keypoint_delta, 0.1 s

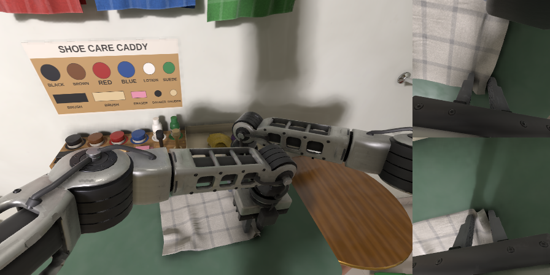R 89 471 387, -5 100 -1, 98 5 19, 28. L 115 471 263, -5 100 -1, 98 5 19, 27. Base. Head -10 37. Camera 1265, 0 60 80, 100 0 0

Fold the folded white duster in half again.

R498503499503500501494500499 L498503500495500500504500501 B500500500
